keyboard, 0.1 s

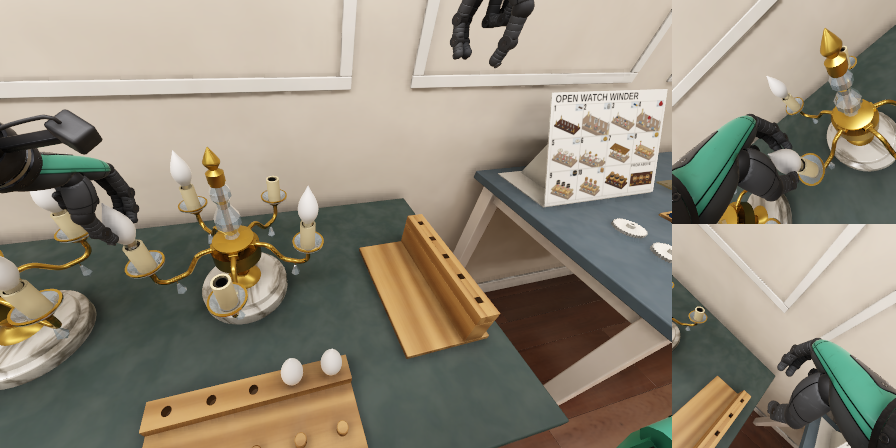R 204 53 446, -1 100 0, -44 -1 90, 44, tips 15 17 124, 24 76 125, 6 76 125, -10 40 66, -21 39 60. L -308 267 295, 3 100 0, 14 0 -99, 29, tips 15 -25 124, 24 -68 125, 7 -68 125, -10 -40 64, -21 -39 58. Base. Head -14 32. Camera 518, 2 65 76, 100 -4 0

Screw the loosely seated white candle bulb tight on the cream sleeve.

L> e11 x15 thumb -1 -1 0 middle -1 1 0 ring 0 0 -2
